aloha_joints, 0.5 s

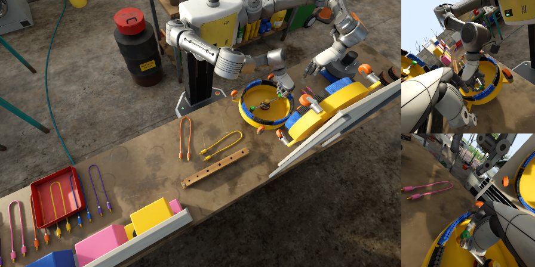R joints 106 15 -99 108 56 -70 112, 539 203 109, 2 -1 -100, 96 27 2, 9, tips 15 32 134, 17 66 135, 7 48 67, -11 46 60. L joints 75 86 -59 107 133 -71 -52, 557 316 238, 2 -4 -100, -2 100 -4, 35, tips 13 -15 133, 17 -86 135, 6 -47 80, -11 -43 71. Torso joints 681. Base. Camera 942 -540 1024, -39 21 -90, 47 88 0
[1.309, 1.502, -1.022, 1.872, 2.321, -1.244, -0.916, 0.34, 0.013, -0.015, 0.133, 0.017, -0.086, 0.135, 0.006, -0.047, 0.080, -0.011, -0.043, 0.071, 1.856, 0.266, -1.733, 1.893, 0.975, -1.218, 1.959, 0.09, 0.015, 0.032, 0.134, 0.017, 0.066, 0.135, 0.007, 0.048, 0.067, -0.011, 0.046, 0.060, 0.681, 0.000, 0.000, 0.000]

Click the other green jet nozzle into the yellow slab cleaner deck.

[1.310, 1.502, -1.022, 1.871, 2.320, -1.244, -0.916, 0.34, 0.013, -0.015, 0.133, 0.017, -0.086, 0.135, 0.006, -0.047, 0.080, -0.011, -0.044, 0.071, 1.856, 0.266, -1.733, 1.893, 0.975, -1.217, 1.958, 0.12, 0.015, 0.029, 0.134, 0.017, 0.070, 0.136, 0.007, 0.048, 0.067, -0.011, 0.046, 0.060, 0.681, 0.000, 0.000, 0.000]
